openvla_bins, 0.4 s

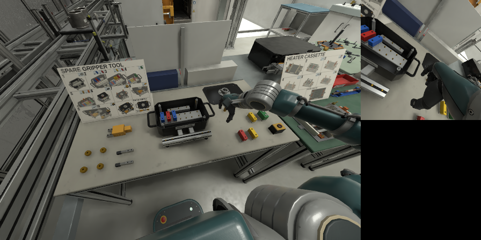R 209 -33 577, -2 61 79, -21 -78 59, 48, tips 15 3 124, 15 90 125, 6 43 74, -10 40 66, -22 39 60. Base. Head -17 52. Camera 1424, 0 -61 -79

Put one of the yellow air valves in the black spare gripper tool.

198 140 118 128 129 127 129 128 128 128 128 128 128 128 128 128 128 128 128 128 128 128 128 128 128 128 128
